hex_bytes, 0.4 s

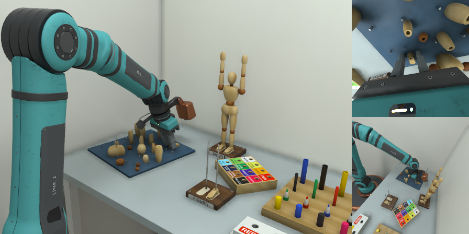R -14 550 1204, 23 95 20, -66 0 75, 30. Camera 577, 1 34 94, 100 -2 0

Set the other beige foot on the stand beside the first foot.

80380480380D80681AFFF
